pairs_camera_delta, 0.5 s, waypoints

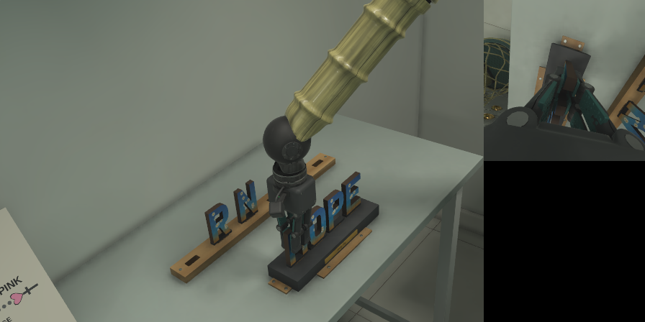R 108 155 1145, 12 84 54, -73 -29 62, 11. Camera 1704, -12 -84 -54

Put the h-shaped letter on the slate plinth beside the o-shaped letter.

position x=+1 y=+4 z=+3 rotation rx=-0.3 ry=+0.2 rz=-0.3 grip=+26
